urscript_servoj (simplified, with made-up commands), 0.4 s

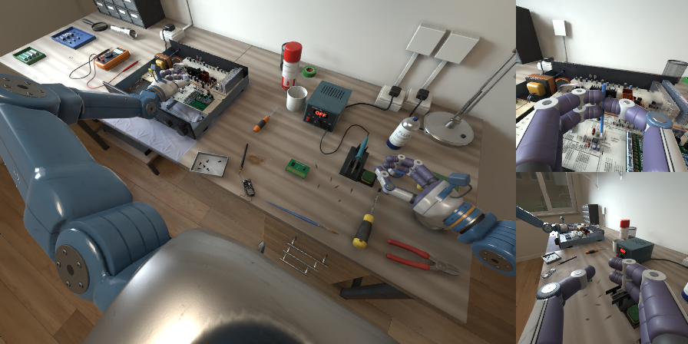R joints 137 23 124 -86 63 99, 518 -82 180, 41 90 -17, 91 -42 0, 19, tips 0 -18 145, 12 17 147, -12 18 147. L joints 136 78 80 -68 33 90, 615 675 105, 96 23 -16, 23 -97 0, 0, tips 0 9 131, 12 -6 131, -12 -6 131. Torso joints 620. Camera 134 36 607, 44 27 -86, 52 -86 -1
right: servoj([2.3986, 0.4048, 2.1648, -1.5008, 1.0922, 1.7196])
right: rq_move(217)
right: set_thumb([0.000, -0.018, 0.145])
right: set_index([0.012, 0.017, 0.147])
right: set_middle([-0.012, 0.018, 0.147])
left: servoj([2.3737, 1.3542, 1.4000, -1.1885, 0.5726, 1.5676])
left: rq_move(255)
left: set_thumb([0.000, 0.009, 0.131])
left: set_index([0.012, -0.006, 0.131])
left: set_middle([-0.012, -0.006, 0.131])
set_torso([0.620])

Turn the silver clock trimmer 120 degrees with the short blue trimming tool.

right: servoj([2.3971, 0.4023, 2.1628, -1.5000, 1.0937, 1.7211])
right: set_thumb([0.000, -0.019, 0.145])
right: set_index([0.012, 0.018, 0.146])
right: set_middle([-0.012, 0.018, 0.146])
left: servoj([2.3123, 1.2267, 1.5346, -0.5368, 0.7659, 1.1450])
left: set_thumb([0.000, -0.013, 0.109])
left: set_index([0.012, 0.008, 0.123])
left: set_middle([-0.012, 0.008, 0.123])
